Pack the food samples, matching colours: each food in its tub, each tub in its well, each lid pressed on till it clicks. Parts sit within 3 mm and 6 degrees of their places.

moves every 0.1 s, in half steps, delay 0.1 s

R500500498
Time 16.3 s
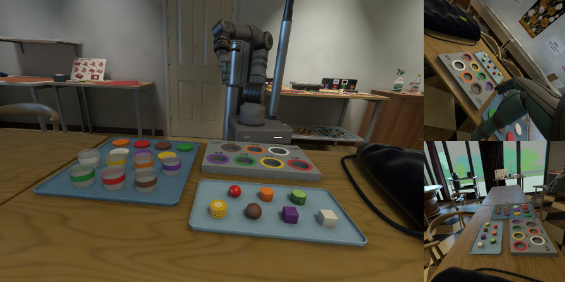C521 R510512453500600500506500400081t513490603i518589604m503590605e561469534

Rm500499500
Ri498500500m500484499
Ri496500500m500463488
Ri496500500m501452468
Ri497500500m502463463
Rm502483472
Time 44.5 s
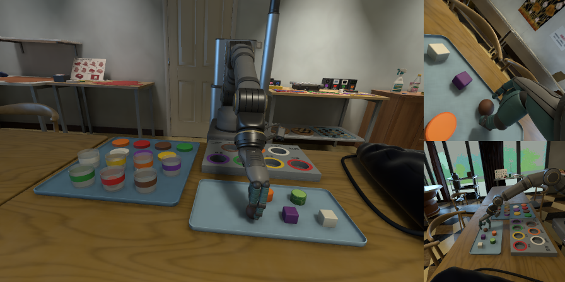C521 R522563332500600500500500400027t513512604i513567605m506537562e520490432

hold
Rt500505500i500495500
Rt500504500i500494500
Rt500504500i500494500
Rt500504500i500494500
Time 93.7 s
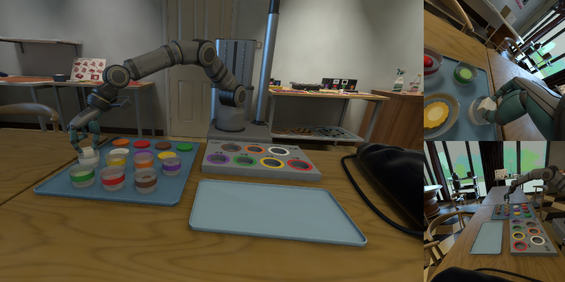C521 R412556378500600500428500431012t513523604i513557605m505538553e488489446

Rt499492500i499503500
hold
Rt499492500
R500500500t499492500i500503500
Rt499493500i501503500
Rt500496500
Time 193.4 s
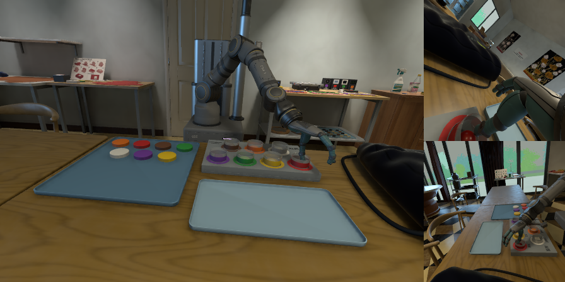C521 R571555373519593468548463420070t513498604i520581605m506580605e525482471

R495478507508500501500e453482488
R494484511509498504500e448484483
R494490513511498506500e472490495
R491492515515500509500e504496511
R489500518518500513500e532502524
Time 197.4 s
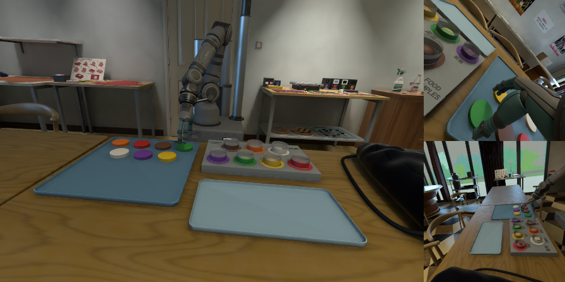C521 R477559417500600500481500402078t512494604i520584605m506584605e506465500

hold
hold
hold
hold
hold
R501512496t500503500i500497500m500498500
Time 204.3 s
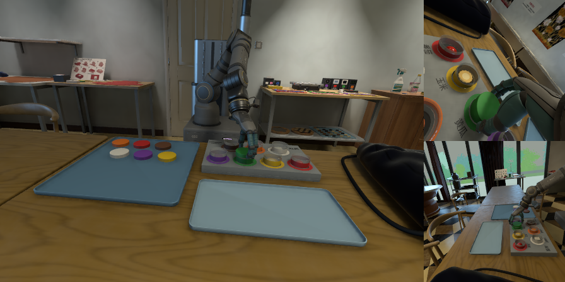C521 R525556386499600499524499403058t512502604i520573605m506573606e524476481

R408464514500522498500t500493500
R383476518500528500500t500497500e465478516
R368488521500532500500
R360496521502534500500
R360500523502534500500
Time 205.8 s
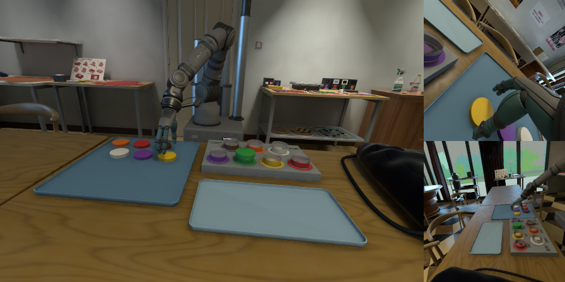C521 R465560397500600500474500404077t512494604i520584605m506584606e506471476

hold
hold
hold
hold
R500512498t500505500i500495500m500496500
R501524496
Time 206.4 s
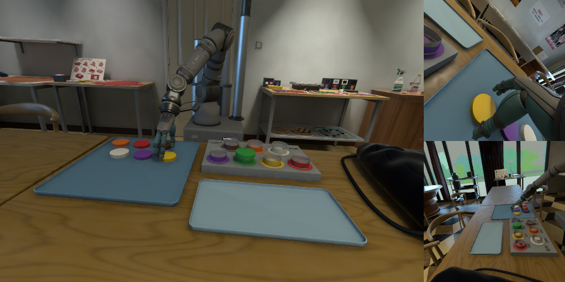C521 R464563397500600500473500404077t512494604i520584605m506584606e505471475

R499528496i500496500m500496500
R498524498t500504500i500496500m500496500
Rt500504500i500496500m500495500
R500508500t500504500i500496500
Rt500504500i500496500m500495500
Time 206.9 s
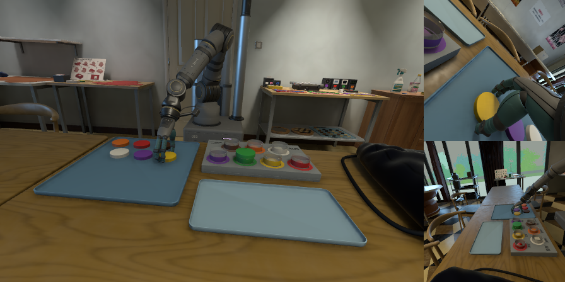C521 R464567396500600500473500404064t512501605i520577606m506578606e505473472

Rt500504500i500496500m500495500
Rt500504500i500496500m500495500
Rt500501500i500496500m500495500
Rt500501500i500499500m500499500
Rt500506500i500498500m500498499
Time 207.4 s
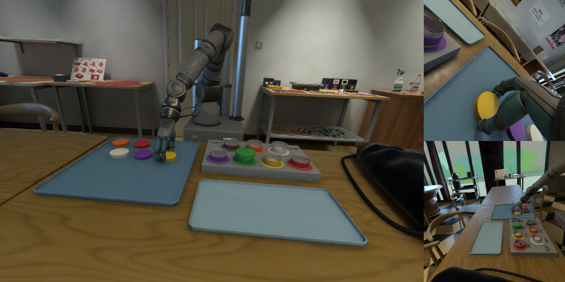C521 R464568396500600500473500404055t513504605i520572605m505572606e505473472

Rt501510500m500497499
hold
Rt500509500i499496500m500495500
R498498500i499495500
R500490500
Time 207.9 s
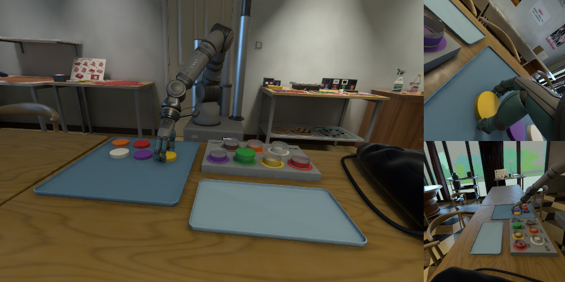C521 R464568396500600500473500404054t513506605i520572605m505572605e505473472

R502478500
R511454498500498500500
R523434496500494500500
R550422493500488500500
R579420490498480500500
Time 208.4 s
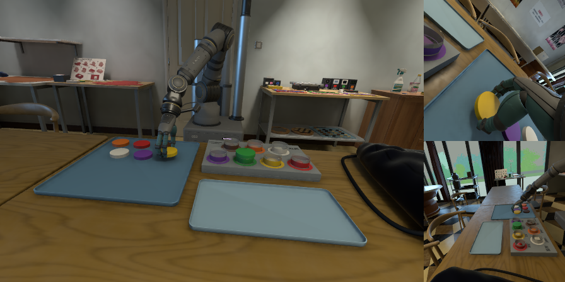C521 R465562396500600499474500403054t513506605i520572605m505572606e506471476

R606432489498474500500
R622446487496470499500
R631462485496468499500e517494540
R637474484496466499500e515498529
R639486484496466499500e515500519
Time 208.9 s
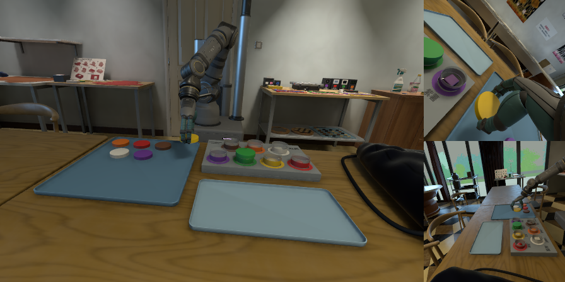C521 R484549393500600498490498401054t513506605i520572605m505572606e511469486

R641492485496466499500e518504511
R641496485496466499500
R641498483496466499500
R641500483496466497500
R639500482496466497500
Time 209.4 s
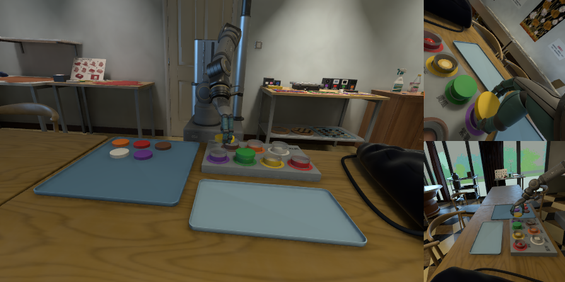C521 R512547390501600495513495401054t513506605i520572605m505572606e515470488

R635500484496466497500
R626500486494468499500
R608506489496472499500
R587510491496478497500
R558516494498486498500
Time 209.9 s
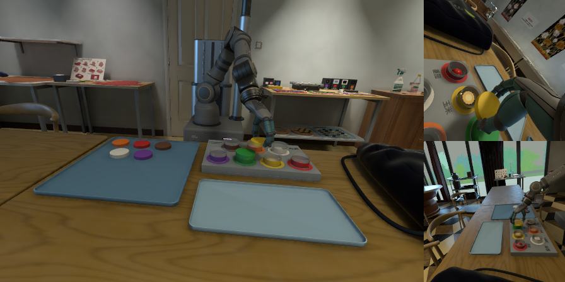C521 R538548386502600493534492406054t513506605i520572605m505572606e522473485

R531516495
R515512497
hold
hold
hold
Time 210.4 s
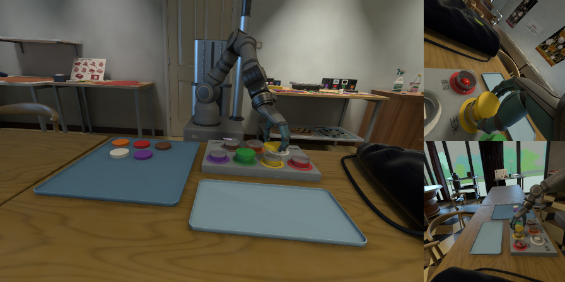C521 R545550385504600492540492409054t513506605i520572605m505572606e524475483

hold
R496514501498500502500
R496528501496500501500
R496530499
R498524498
R499516496
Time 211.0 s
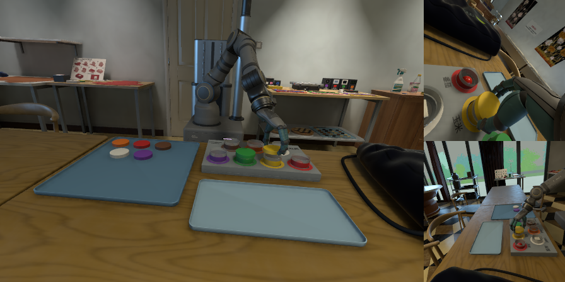C521 R545554385503600491540490409054t513506605i520572605m505572606e524476482

R501510494
R501508492506498503500
R501508494509498506500
R500508498513500506500
R498508500513500506500
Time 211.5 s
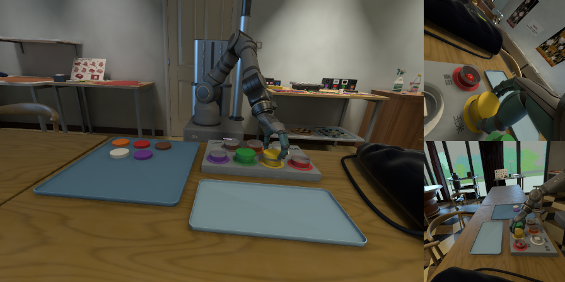C521 R546556384502600492541492409054t513506605i520572605m505572606e526477480

hold
R496502501
hold
hold
R498500500
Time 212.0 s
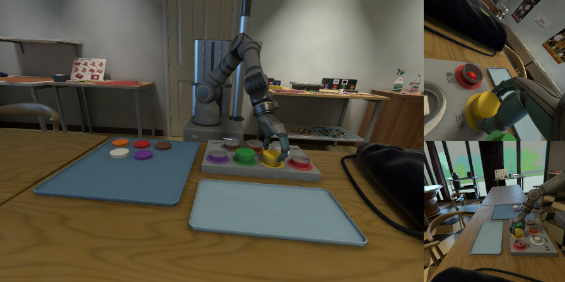C521 R545557384499600498541499409054t513506605i520572605m505572606e528479480

hold
Rt499506500i500497500m500497500
R498500500500502500500t500502500i500499500m500499500
R498500500500504500500t500499500i500501500m500501500
Rt500499500i500501500m500501500
R498498500500504500500t500498500i500502500m500502500
R498488500500504500500t500497500i500503500m500503500
R496472499t500494500i500506500m500506500
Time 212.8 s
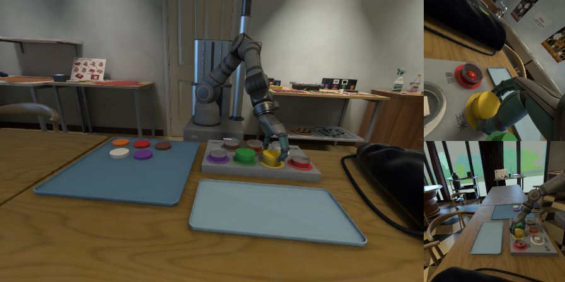C521 R545557384499600498539499408057t512504605i520573605m505574606e529480480

R487456504500504498500t500491500i500510500m500510500e487484516
R470448511500508500500e479476525
R435458523500516500500
R400474535500526500500
R374490544502532498500
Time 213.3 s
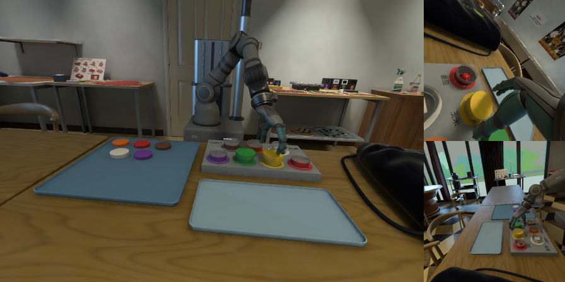C521 R542550386499600498535498406077t512495605i520584605m506584606e527477484

R363498549502536498500
R359502550502536498500
R359502552502536500500
R359504552502536500500
R359504552502536500500
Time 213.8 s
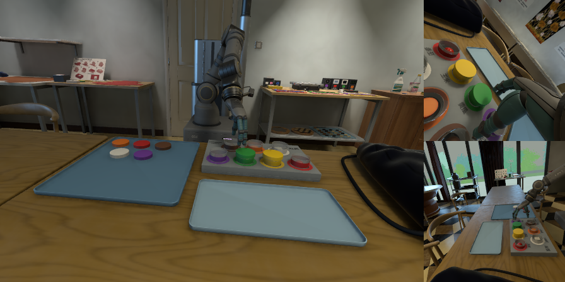C521 R517549395500600498513498401078t512494605i520584605m505584606e518470492

R359502552502536500500
R357502551502536500500
R359500550500538500500
R359502550500538500500e495498505
R359508550500536500500e484494497
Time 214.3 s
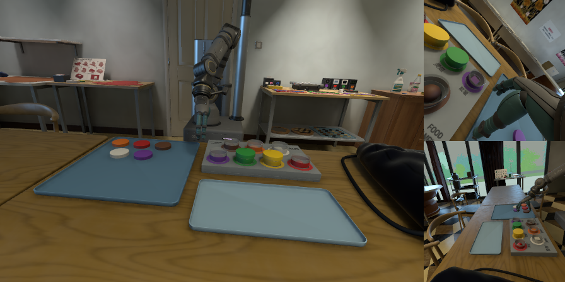C521 R489550406500600499489499401078t512494605i520584605m505584606e515468498

R361516550502536500500e469492490
R369532548502534500500e452488483
R383544542502530500500e434486482
R411556533502524500500e420486483
R437560523502516502500
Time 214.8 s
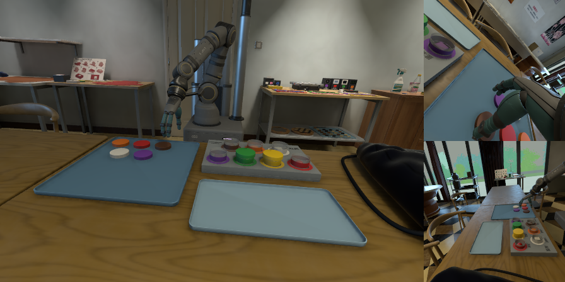C521 R463553416501600500466500406078t512494605i520584605m505584606e508466496

R465552514
R483536505500504502500
R494520501
hold
hold
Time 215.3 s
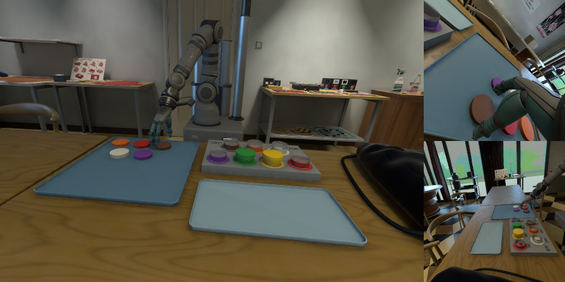C521 R455563419500600500459500409078t512494605i520584605m505584606e494465495

hold
hold
R498508500t500503500i500497500m500498500
R498512500t500505500i500495500m500496500
R499510496
R499510494t500504500i500496500m500496500e494502491
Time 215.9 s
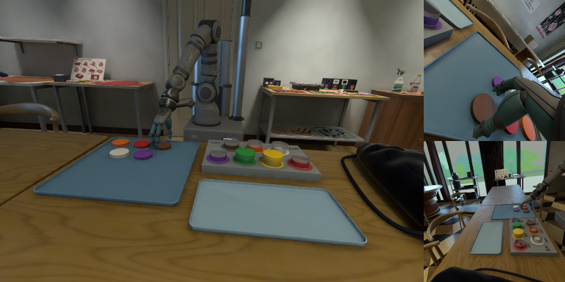C521 R455564419500600500459500409073t513497605i520581606m505583606e492465495

R501514494t500504500i500496500m500496500e502502480
R498520498t500504500i500496500m500496500
R500524500t500504500i500496500m500495500
Rt500504500i500496500m500495500
Rt500504500i500496500m500495500
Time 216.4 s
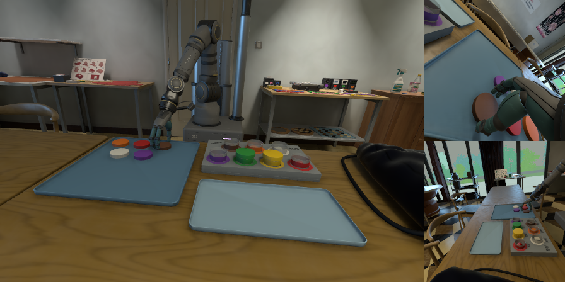C521 R455566418499600500459500409061t513503605i520575605m505577606e492465492

Rt500504500i500496500m500495500
Rt500499500i500501500m500495500
Rt500503500i500499500m500499499
Rt500508500i499497500m500498499
Rt501510500m500498499
